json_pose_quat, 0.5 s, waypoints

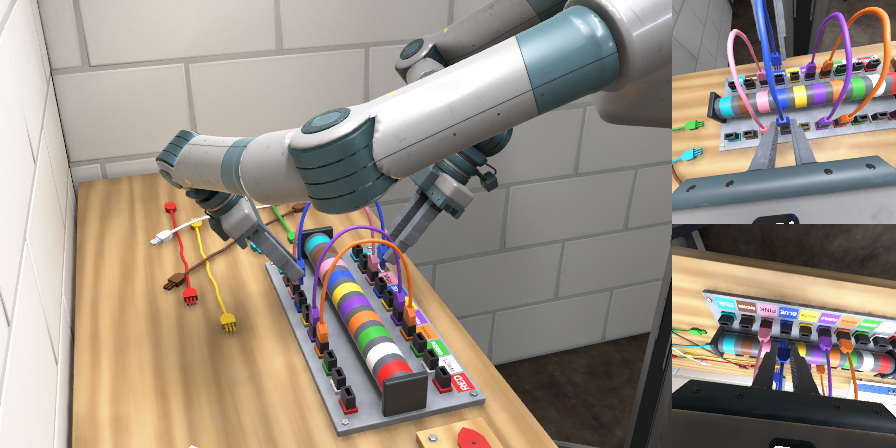R 428 107 96, 53 32 -78, -52 86 0, 23. L 574 195 95, -50 -30 -81, -52 85 0, 23. Base. Camera 245 1164 710, 22 -86 -46, -97 -25 -1
{"right": {"position": [0.428, 0.107, 0.096], "rotation": [0.318, -0.253, 0.909, 0.089], "gripper": 0.023}, "left": {"position": [0.574, 0.195, 0.095], "rotation": [0.294, 0.259, -0.916, 0.081], "gripper": 0.023}, "base": [0.000, 0.000, 0.000]}

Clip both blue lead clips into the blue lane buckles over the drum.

{"right": {"position": [0.429, 0.108, 0.081], "rotation": [0.315, -0.258, 0.909, 0.089], "gripper": 0.000}, "left": {"position": [0.573, 0.196, 0.081], "rotation": [0.288, 0.262, -0.918, 0.082], "gripper": 0.000}, "base": [0.000, 0.000, 0.001]}
